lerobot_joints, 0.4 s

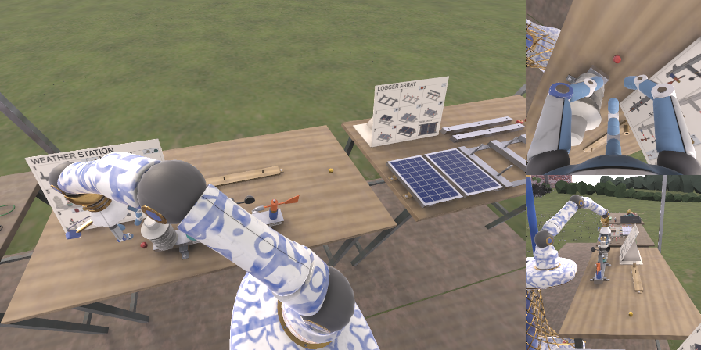R joints -53 48 3 67 -2 66 47, 399 470 145, -1 -1 -100, 99 15 -1, 35, tips 0 -26 147, 22 13 147, -22 13 146. Torso joints 587. Base. Head -14 50. Camera 14 133 757, 62 -16 -77, -25 -97 0
{"j1.pos": -52.6, "j2.pos": 47.5, "j3.pos": 3.0, "j4.pos": 67.2, "j5.pos": -2.5, "j6.pos": 65.9, "j7.pos": 46.8, "grip.pos": 25, "thumb_x.pos": 0.0, "thumb_y.pos": -25.5, "thumb_z.pos": 146.7, "index_x.pos": 22.1, "index_y.pos": 13.0, "index_z.pos": 146.7, "middle_x.pos": -22.3, "middle_y.pos": 12.9, "middle_z.pos": 146.4, "t1.pos": 587.4, "forward.pos": 0.0, "left.pos": 0.0, "turn_left.pos": 0.0, "pan.pos": -14.2, "tilt.pos": 50.3}

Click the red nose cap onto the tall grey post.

{"j1.pos": -53.4, "j2.pos": 55.7, "j3.pos": 2.7, "j4.pos": 66.4, "j5.pos": -2.4, "j6.pos": 58.0, "j7.pos": 48.2, "grip.pos": 25, "thumb_x.pos": 0.0, "thumb_y.pos": -25.6, "thumb_z.pos": 146.7, "index_x.pos": 22.2, "index_y.pos": 12.9, "index_z.pos": 146.7, "middle_x.pos": -23.0, "middle_y.pos": 12.8, "middle_z.pos": 146.3, "t1.pos": 587.4, "forward.pos": 0.0, "left.pos": -0.1, "turn_left.pos": 0.0, "pan.pos": -14.1, "tilt.pos": 50.3}
